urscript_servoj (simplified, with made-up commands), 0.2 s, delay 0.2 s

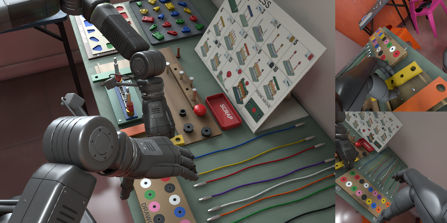R joints 126 73 -94 128 -96 74 -137, 438 -256 246, 0 0 -100, 97 25 0, 96, tips 15 -12 123, 21 106 124, 4 106 125, -13 107 122, -28 104 102. L joints 98 24 -105 88 113 -43 -42, 489 -20 26, 0 0 -100, 6 100 0, 35, tips 15 -22 125, 24 -72 125, 6 -72 125, -10 -40 66, -22 -39 59. Torso joints 176. Camera 377 -574 784, 18 64 -74, 96 -28 -1
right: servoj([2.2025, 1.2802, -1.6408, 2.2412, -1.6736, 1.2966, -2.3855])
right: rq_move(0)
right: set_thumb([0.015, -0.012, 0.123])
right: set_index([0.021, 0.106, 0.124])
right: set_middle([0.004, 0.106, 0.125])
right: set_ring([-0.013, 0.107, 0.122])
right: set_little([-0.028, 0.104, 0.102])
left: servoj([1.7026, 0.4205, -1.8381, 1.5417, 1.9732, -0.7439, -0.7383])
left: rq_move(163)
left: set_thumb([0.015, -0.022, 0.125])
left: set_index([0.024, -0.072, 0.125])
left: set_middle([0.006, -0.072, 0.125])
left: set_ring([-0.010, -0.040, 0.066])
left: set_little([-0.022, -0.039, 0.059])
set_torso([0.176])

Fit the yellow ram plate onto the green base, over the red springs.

left: rq_move(222)
left: set_thumb([0.015, -0.026, 0.125])
left: set_index([0.023, -0.068, 0.125])
left: set_middle([0.007, -0.069, 0.125])
left: set_little([-0.021, -0.039, 0.058])
